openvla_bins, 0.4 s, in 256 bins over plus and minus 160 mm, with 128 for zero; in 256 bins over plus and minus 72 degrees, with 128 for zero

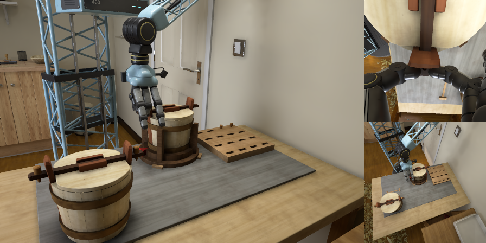R -146 -25 898, -4 94 34, 50 31 -81, 11, tips 0 -19 157, 30 106 171, 0 15 159, -30 106 170. Base. Camera 471, 3 -94 -34

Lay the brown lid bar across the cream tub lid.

129 128 128 128 128 128 0 128 128 128 128 122 131 128 128 128 128 122 131 128 128 128
